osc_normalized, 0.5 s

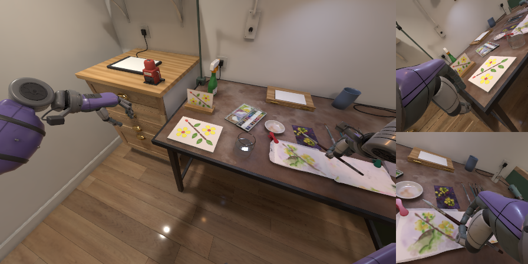R 315 -547 119, 17 5 -98, 38 -93 2, 0, tips 18 37 106, 19 54 107, 6 45 63, -10 43 56. L 619 131 191, 13 -25 -96, -45 85 -28, 32, tips 15 -23 124, 21 -70 126, 4 -70 125, -13 -71 122. Base. Camera 176 -22 522, 66 -19 -72, -28 -96 0

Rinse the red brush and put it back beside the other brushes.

[-0.004, -0.003, -0.003, 0.004, -0.016, -0.010, 1.00, 0.000, 0.000, 0.000, 0.000, 0.000, 0.000, 0.000, 0.000, 0.000, 0.000, 0.000, 0.000, 0.000, 0.000, 0.000, 0.000, 0.000, 0.000, 0.34, 0.000, 0.000, 0.000, 0.000, 0.000, 0.000, 0.000, 0.000, 0.000, 0.000, 0.000, 0.000, 0.000, 0.000, 0.000]
